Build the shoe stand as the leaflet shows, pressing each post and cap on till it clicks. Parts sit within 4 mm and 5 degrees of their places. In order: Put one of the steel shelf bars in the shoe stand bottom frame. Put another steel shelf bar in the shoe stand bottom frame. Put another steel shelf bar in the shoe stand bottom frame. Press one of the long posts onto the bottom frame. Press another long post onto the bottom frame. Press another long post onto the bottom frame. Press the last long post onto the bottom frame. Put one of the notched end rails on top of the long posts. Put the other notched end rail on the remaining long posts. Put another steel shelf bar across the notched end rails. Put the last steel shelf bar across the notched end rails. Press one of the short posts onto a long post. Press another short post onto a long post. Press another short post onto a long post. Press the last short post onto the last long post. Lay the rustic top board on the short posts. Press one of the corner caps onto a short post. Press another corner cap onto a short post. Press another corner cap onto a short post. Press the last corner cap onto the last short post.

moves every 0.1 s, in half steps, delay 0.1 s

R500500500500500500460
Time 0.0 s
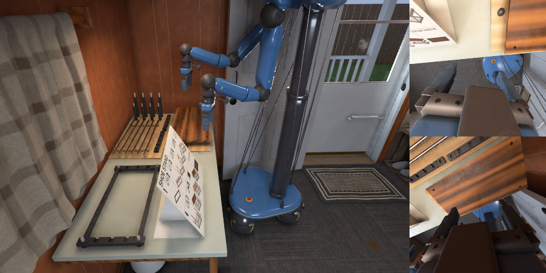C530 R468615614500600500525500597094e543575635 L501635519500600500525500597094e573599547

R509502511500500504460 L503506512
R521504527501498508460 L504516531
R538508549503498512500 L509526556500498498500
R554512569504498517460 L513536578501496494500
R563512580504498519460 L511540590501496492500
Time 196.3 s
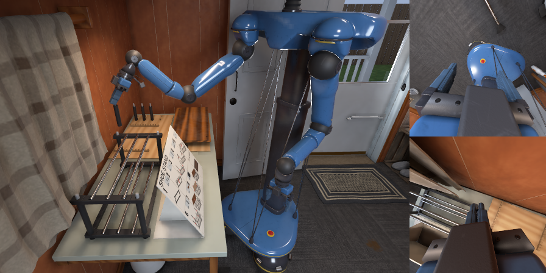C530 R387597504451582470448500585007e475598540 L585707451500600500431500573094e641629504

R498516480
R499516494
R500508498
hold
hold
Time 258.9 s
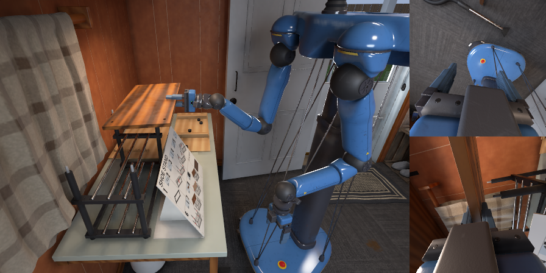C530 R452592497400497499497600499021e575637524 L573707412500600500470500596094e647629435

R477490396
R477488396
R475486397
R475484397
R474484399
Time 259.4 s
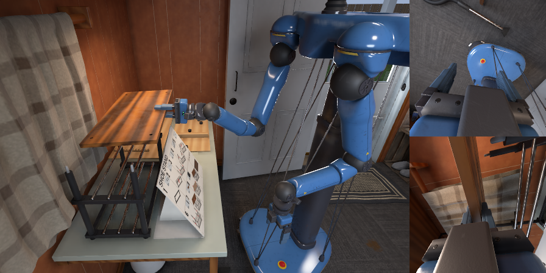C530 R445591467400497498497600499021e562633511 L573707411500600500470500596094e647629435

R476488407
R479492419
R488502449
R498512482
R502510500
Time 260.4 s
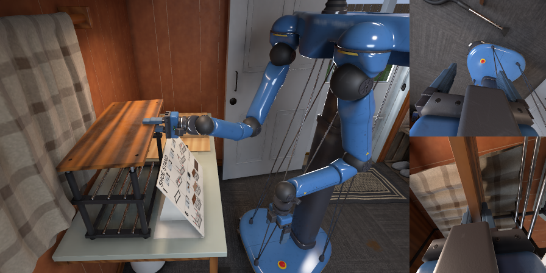C530 R439595446400497497497600500021e553625498 L573707411500600500470500596094e647629435

R503488503499500513500
R503488503499498513500
R503490503501500512500
hold
R504488501
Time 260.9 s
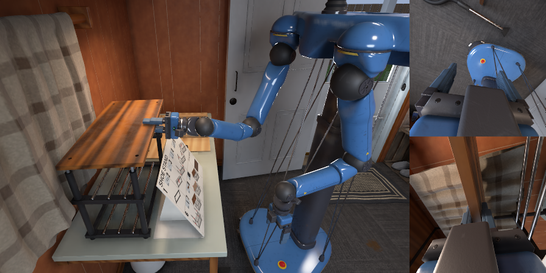C530 R439595446400494497494600500021e554626498 L573707411500600500470500596094e647629435

hold
hold
R505486505
R507484504
R507482504
hold
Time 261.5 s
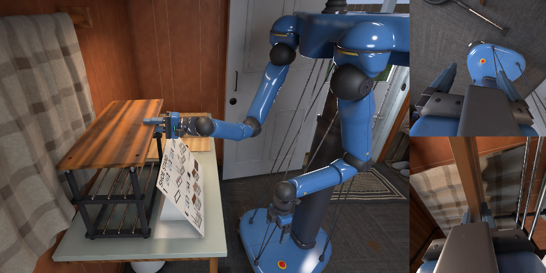C530 R439595446400494497494600500021e554626498 L573707411500600500470500596094e647629435

R505486503498500511500
hold
hold
R500492502500502510500
R496494501
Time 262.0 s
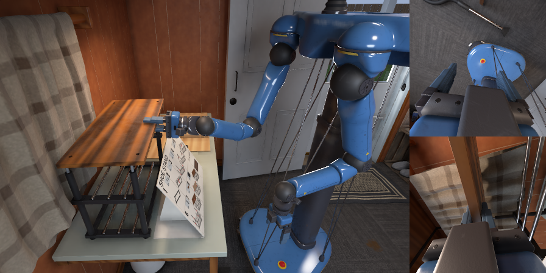C530 R440594446400493497493600499021e554626498 L573707411500600500470500596094e647629435

R496494499500500510500
R496492499500500510500
R497494503
R499494502498502511500
hold
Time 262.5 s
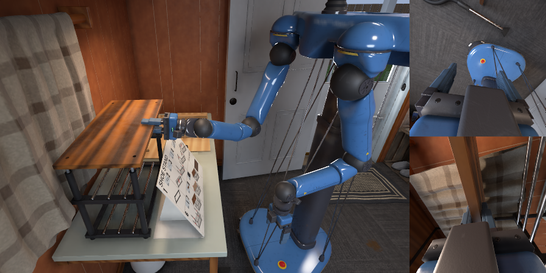C530 R437595445400492498492600500021e553625497 L573707411500600500470500596094e647629435

hold
hold
R503488503
R503488503500502510500
hold
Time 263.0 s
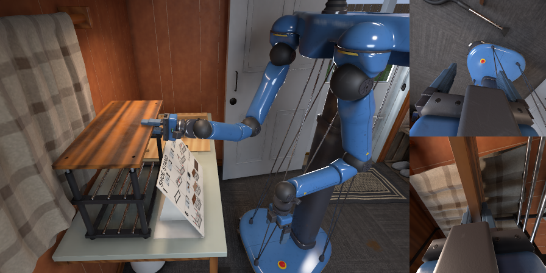C530 R437596445400492498492600500021e553625497 L573707411500600500470500596094e647629435

hold
R504488501
hold
hold
R500490502
R497494503
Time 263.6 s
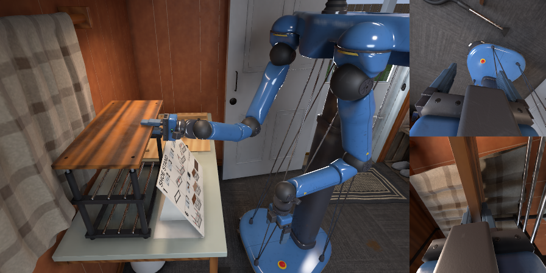C530 R437596445400491499491600500021e553625497 L573707411500600500470500596094e647629435

R495496503500500508500
R495494503
R497492503
R499492502
R500490502
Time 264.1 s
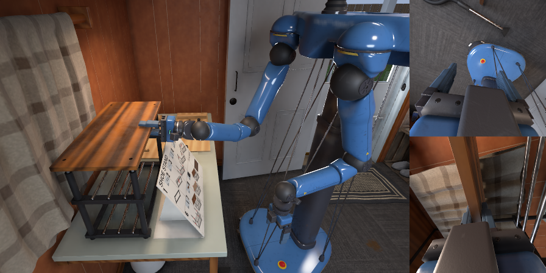C530 R435598445400492499492600500021e552624497 L573707411500600500470500596094e647629435

hold
hold
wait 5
R503496503
R503502503
R505504503
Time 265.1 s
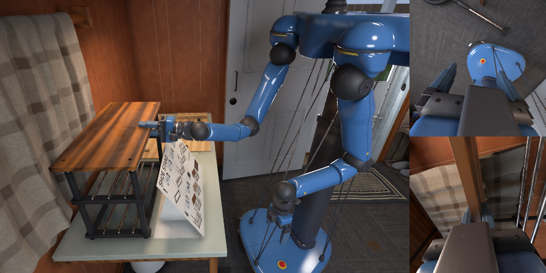C530 R434598445400492499492600500021e551624497 L573707411500600500470500596094e647629435

R504498501500500508500
R504498501
R505500503
R503500503
R503500503
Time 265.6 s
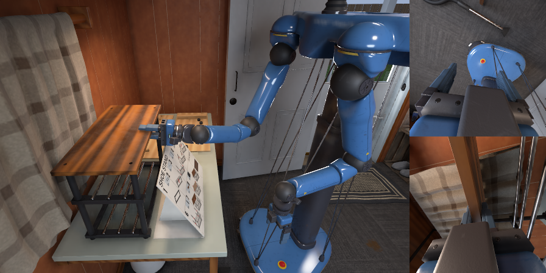C530 R434602445400492499492600500021e552625497 L573707411500600500470500596094e647629435

hold
hold
R504488501
hold
hold
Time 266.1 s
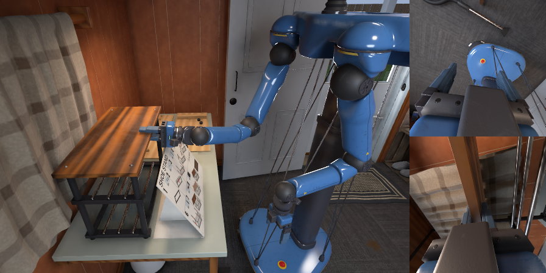C530 R434604445400492499492600500021e552625497 L573707411500600500470500596094e647629435

R503488503499500506500
R503490503
R503492503499500506500
R505494503499500504500
R505496503499500502500
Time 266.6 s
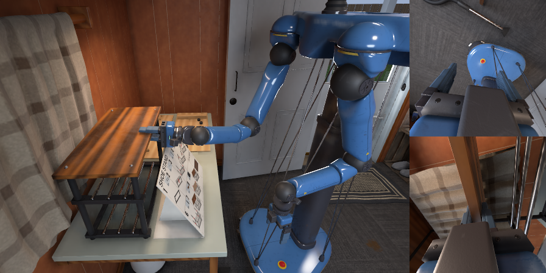C530 R434604445400494499494600500021e552625497 L573707411500600500470500596094e647629435

R502498501499500502500
R502500501
R502498501500500502500
hold
R502492501499500504500
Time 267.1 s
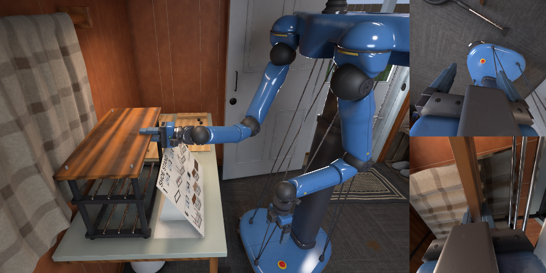C530 R434606445400497499497600500020e552625497 L573707411500600500470500596094e647629435

hold
hold
R502496501499500496517
hold
hold
hold
